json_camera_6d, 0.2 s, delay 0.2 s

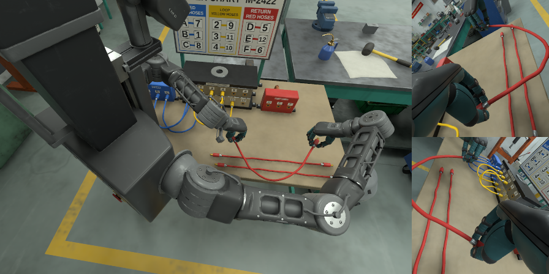R 452 26 825, 2 53 85, -82 -47 31, 11, tips 16 30 125, 24 55 126, 6 57 125, -10 42 56. L 122 9 838, 0 52 85, -94 28 -17, 11, tips 14 -31 124, 23 -56 125, 7 -58 126, -10 -43 56. Base. Camera 1652, 0 -58 -82
{"right": {"position": [0.452, 0.026, 0.825], "rotation": [-0.567, 0.707, -0.424, -0.824, -0.473, 0.312], "gripper": 0.011, "thumb": [0.016, 0.030, 0.125], "index": [0.024, 0.055, 0.126], "middle": [0.006, 0.057, 0.125], "ring": [-0.010, 0.042, 0.056]}, "left": {"position": [0.122, 0.009, 0.838], "rotation": [0.331, 0.806, -0.492, -0.944, 0.283, -0.171], "gripper": 0.011, "thumb": [0.014, -0.031, 0.124], "index": [0.023, -0.056, 0.125], "middle": [0.007, -0.058, 0.126], "ring": [-0.010, -0.043, 0.056]}, "base": [0.000, 0.000, 0.000]}

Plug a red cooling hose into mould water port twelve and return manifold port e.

{"right": {"position": [0.451, 0.022, 0.827], "rotation": [-0.566, 0.707, -0.423, -0.824, -0.474, 0.311], "gripper": 0.000, "thumb": [0.017, 0.046, 0.120], "index": [0.022, 0.047, 0.123], "middle": [0.006, 0.049, 0.122], "ring": [-0.010, 0.042, 0.056]}, "left": {"position": [0.122, 0.006, 0.840], "rotation": [0.331, 0.806, -0.490, -0.944, 0.284, -0.171], "gripper": 0.000, "thumb": [0.016, -0.048, 0.120], "index": [0.022, -0.049, 0.122], "middle": [0.006, -0.050, 0.122], "ring": [-0.010, -0.043, 0.056]}, "base": [0.088, 0.047, 0.002]}
